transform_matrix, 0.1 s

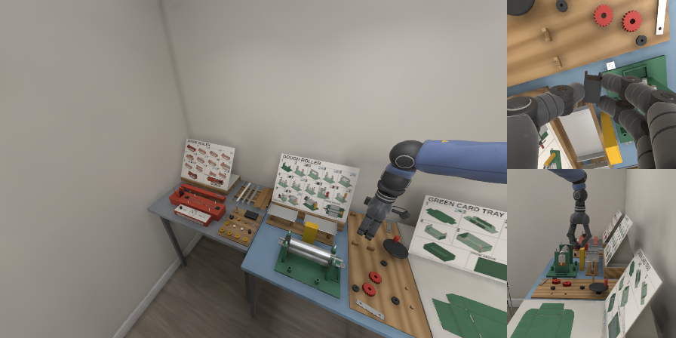R 735 -211 222, -2 0 -100, -95 32 2, 15, tips 0 -19 176, 15 20 177, -15 18 178. Base. Camera 139 30 829, 75 35 -56, 42 -91 -1
matrix: -0.321 -0.947 -0.023 0.735 -0.947 0.321 -0.001 -0.211 0.008 0.022 -1.000 0.222; gripper: 0.015; thumb: 0.000 -0.019 0.176; index: 0.015 0.020 0.177; middle: -0.015 0.018 0.178
base: 0.000 0.000 0.000

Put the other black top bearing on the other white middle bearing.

matrix: -0.577 -0.816 -0.032 0.707 -0.817 0.577 0.004 -0.186 0.015 0.028 -0.999 0.222; gripper: 0.001; thumb: 0.000 -0.002 0.169; index: 0.015 0.007 0.172; middle: -0.015 0.002 0.172
